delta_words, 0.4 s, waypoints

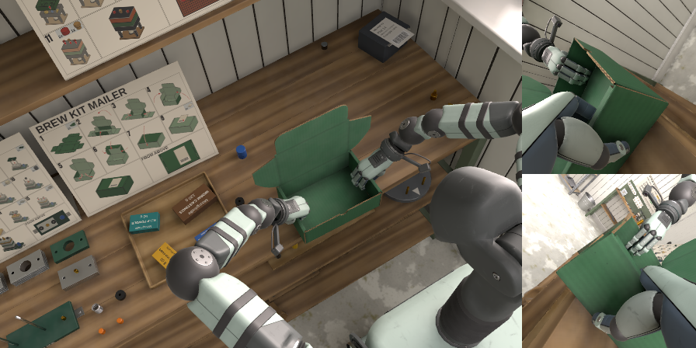R 141 1163 639, -20 98 -2, -88 -18 -45, 7, tips 11 31 104, 18 49 104, 3 51 104, -11 50 102. L -52 1144 538, -10 98 19, -89 0 -45, 6, tips 13 -26 104, 18 -44 106, 3 -45 105, -11 -44 103. Base. Camera 2030, -11 85 51, 99 13 0

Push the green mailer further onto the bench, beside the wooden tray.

R left 1 up 3 away 16 tipright 1 close 7t503515495i499491498m500497499r500498500 L left 5 down 1 away 18 tipaway 0 close 6t502481493i499512495m500504498r501504499 B500500500
